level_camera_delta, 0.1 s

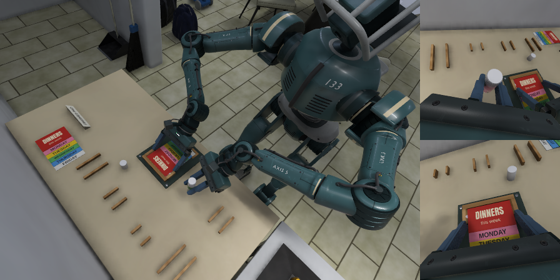R -59 767 405, -48 73 -48, -71 0 70, 104. L 31 690 267, -70 67 -26, -35 0 94, 22. Base. Camera 797, 11 84 54, 99 -13 0

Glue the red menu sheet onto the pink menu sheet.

R501501500500500500506 L500500500500500500478 B500500500
